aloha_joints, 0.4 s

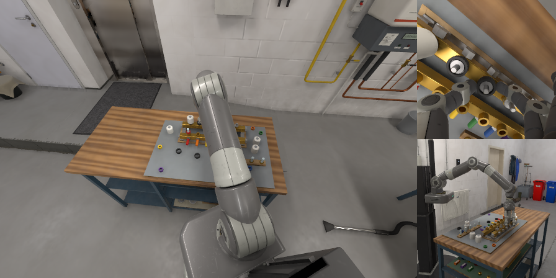R joints 4 57 -18 70 1 66 40, 723 -168 100, 0 1 -100, 12 -99 0, 33, tips 0 -30 176, 30 115 165, 0 27 178, -30 111 168. Torso joints 837. Base. Head -22 51. Camera 11 128 861, 58 -24 -77, -38 -92 0
[0.067, 0.986, -0.322, 1.227, 0.019, 1.146, 0.699, 0.22, 0.000, -0.030, 0.176, 0.030, 0.115, 0.165, 0.000, 0.027, 0.178, -0.030, 0.111, 0.168, 0.837, 0.000, 0.000, 0.000, -0.390, 0.886]

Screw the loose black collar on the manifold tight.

[0.182, 0.963, -0.119, 1.229, -0.177, 1.120, -0.048, 0.25, 0.000, -0.033, 0.176, 0.030, 0.118, 0.162, 0.000, 0.030, 0.178, -0.030, 0.117, 0.164, 0.837, 0.000, 0.000, 0.000, -0.390, 0.886]
